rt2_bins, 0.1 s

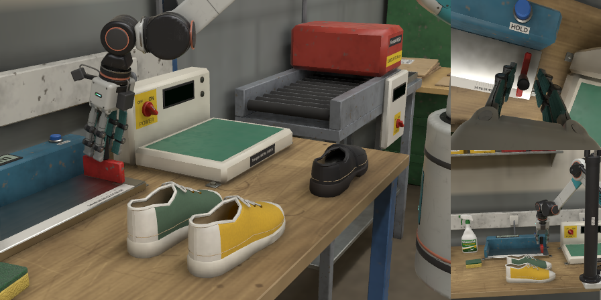R 760 328 958, 26 1 -97, 1 -100 0, 47. Camera -144 1313 1356, 49 -82 -30, -86 -52 -1

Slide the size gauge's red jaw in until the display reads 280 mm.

0 129 128 126 128 128 128 155
